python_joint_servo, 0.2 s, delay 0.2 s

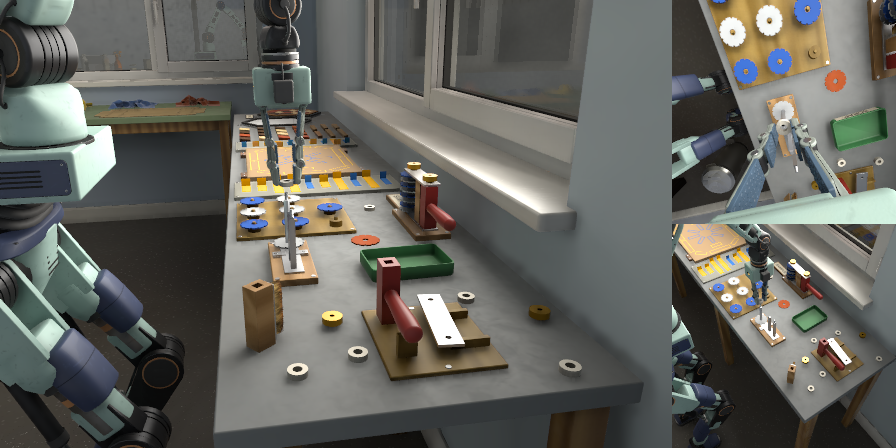R joints 29 23 29 122 -18 38 -78, 431 -27 149, 1 0 -100, 100 0 1, 24. Torso joints 336. Base. Camera 366 -1000 384, 15 93 -33, 99 -16 -1
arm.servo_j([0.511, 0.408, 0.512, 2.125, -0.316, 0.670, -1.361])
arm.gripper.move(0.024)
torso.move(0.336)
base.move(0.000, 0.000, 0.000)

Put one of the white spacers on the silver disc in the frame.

arm.servo_j([0.508, 0.415, 0.505, 2.134, -0.325, 0.660, -1.356])
arm.gripper.move(0.018)
